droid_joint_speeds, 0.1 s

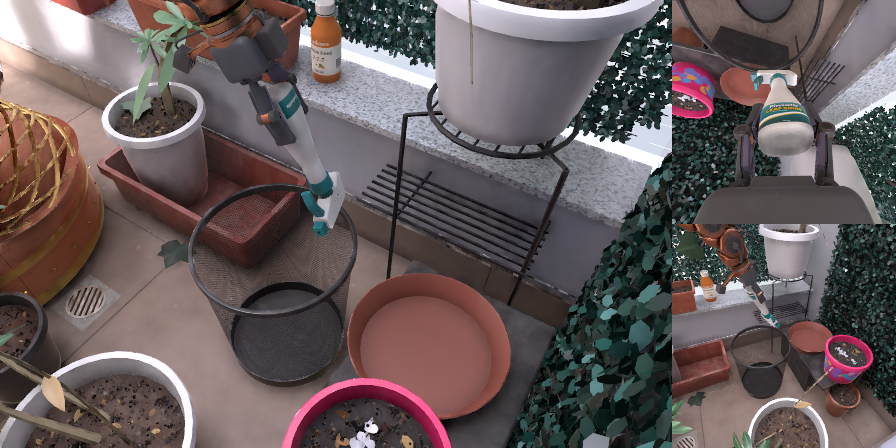R joints 38 16 -8 15 14 16 -6, 699 -336 489, 38 -16 -91, 42 91 1, 50. Torso joints 90. Camera 651 -895 919, 12 65 -75, 98 -20 -1

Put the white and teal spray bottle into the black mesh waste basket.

[0.17, 0.07, -0.01, -0.14, -0.23, 0.17, 0.36, 0.57, 0.000]
